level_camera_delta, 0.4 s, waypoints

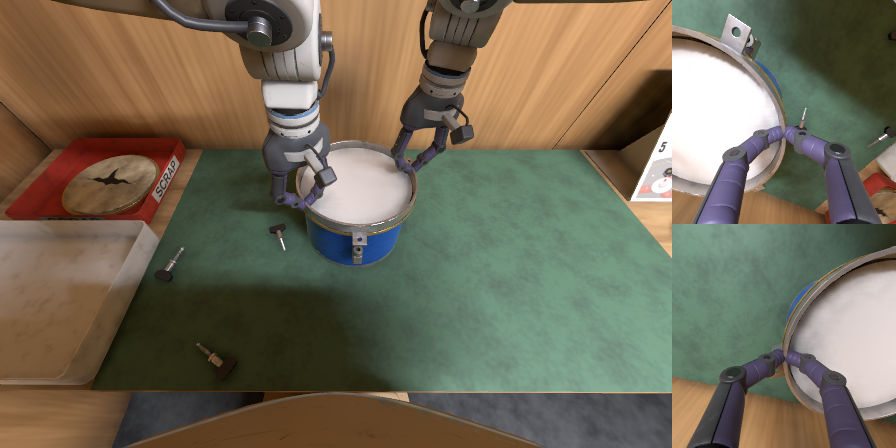R 140 328 375, -2 100 4, -97 -1 -25, 0, tips 0 -6 145, 0 7 146. L -52 329 290, -2 100 5, -84 1 -54, 0, tips 0 7 144, 0 -6 145. Base. Head 0 53. Camera 485, 0 80 59, 100 0 0

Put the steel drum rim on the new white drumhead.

R499497500500500500513t500489500i500510500 L500498500500505500512t500509501i500490500 B500500500 E501500
